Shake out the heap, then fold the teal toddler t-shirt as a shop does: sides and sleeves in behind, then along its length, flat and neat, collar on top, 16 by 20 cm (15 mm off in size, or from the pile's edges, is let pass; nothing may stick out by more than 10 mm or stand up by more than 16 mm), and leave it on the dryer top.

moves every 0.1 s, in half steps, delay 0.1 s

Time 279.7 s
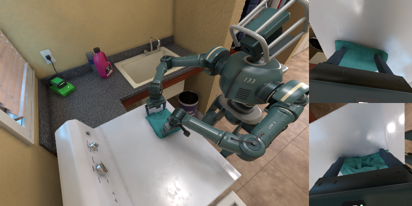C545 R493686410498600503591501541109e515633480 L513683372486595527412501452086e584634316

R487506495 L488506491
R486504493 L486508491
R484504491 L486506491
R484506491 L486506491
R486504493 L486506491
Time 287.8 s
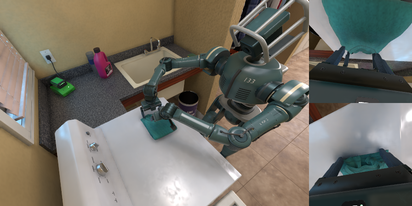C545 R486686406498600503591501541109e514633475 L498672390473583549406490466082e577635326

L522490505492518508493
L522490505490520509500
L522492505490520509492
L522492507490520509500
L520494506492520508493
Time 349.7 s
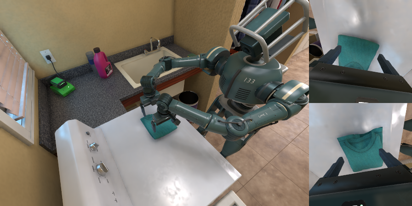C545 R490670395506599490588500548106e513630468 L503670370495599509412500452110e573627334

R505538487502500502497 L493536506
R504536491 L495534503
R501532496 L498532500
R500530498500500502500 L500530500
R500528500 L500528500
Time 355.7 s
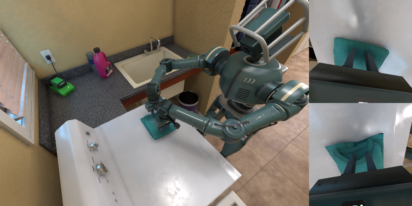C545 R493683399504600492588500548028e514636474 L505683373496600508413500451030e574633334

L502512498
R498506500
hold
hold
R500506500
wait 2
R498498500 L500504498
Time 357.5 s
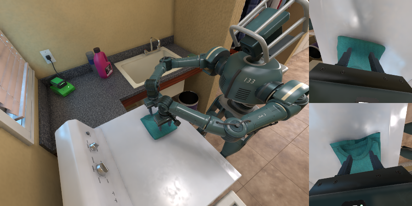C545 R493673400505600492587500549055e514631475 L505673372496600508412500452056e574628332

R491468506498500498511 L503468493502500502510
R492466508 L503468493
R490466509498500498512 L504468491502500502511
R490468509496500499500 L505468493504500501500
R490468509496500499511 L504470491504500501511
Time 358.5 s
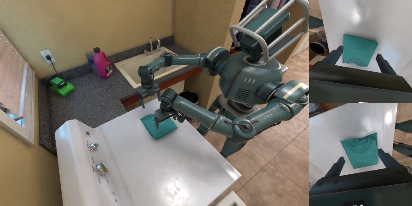C545 R488656404508599486587500549105e514625476 L507657368493599513412500452104e576621327

R495482503498500498500 L501482496502500502500
R496490501 L502490498
hold
L500500500
hold
R502500502 L502500500
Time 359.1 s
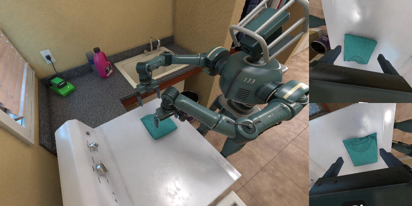C545 R486653404509598485587500549110e514624476 L508654367492599514412500452110e577620326

R506496509500496502500 L513496493500502500500
R511492520500492502500 L527492485498504498500e513506476
R516488527502492502500 L539488481498506498500e521508466
R519488530502492502500 L545486480498508498500
R520486534503490503500e510488535 L552486476498508498500e529488456
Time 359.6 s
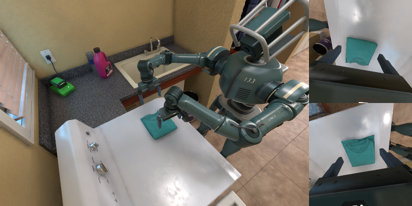C545 R489651409508599486585500553110e515623481 L514652364493599513411500455110e580621319

R523482538503490503500e511478539 L556482475498508498500e536476453
R525480539503490503500e513482540 L560482474498508498500e542470451
R526482541502488502500 L561482472498508498500e545472453
R526482543502488502500 L561480470498508498500e547466456
R526480543502490502500e517488539 L563480469498508498500e548466460
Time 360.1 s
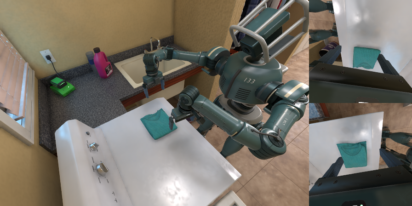C545 R496647419507599489579501562110e518619492 L530647356494599511407499462110e592614306

R526480543503490503500e520482541 L563480471498508498500e553462463
R526482541503488503500e519486537 L561480472498508498500e550470468
R525484539502488502500e518492533 L559480472498508498500e547484471
R523484538502490502500 L556484475498508498500e546482475
R520484534502490502500 L552484476498508498500e548474479
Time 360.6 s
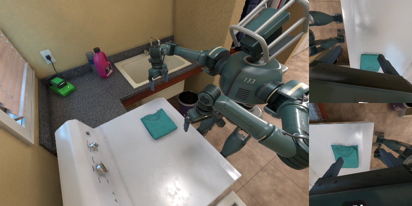C545 R503642431505600492572502569110e524616501 L546642348495600509405498469110e606607297

R520484532502490502500 L548484477498508498500e543480482
R517488529502492502500 L541486480498508498500
R513490522502492502500 L531490485498506498500
R507496513 L519496492
hold
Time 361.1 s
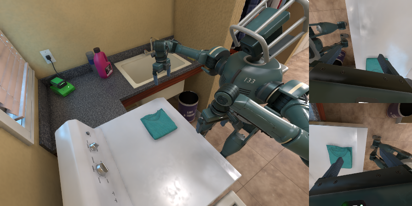C545 R508638438503600494566502575110e527616506 L557638343497600507403498476110e615604293

R500500500500500500500
hold
hold
hold
hold
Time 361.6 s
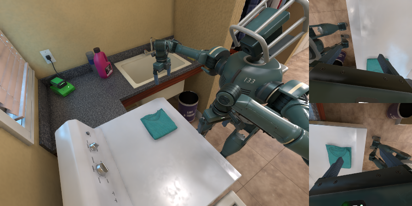C545 R508638438503600494566502575110e527616506 L557638343497600507403499476110e615604293

hold
hold
hold
hold
hold
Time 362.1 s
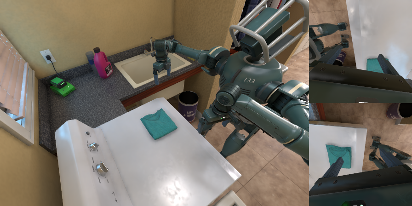C545 R508638438503600494566502575110e527616506 L557638343497600507403499476110e615604293

done
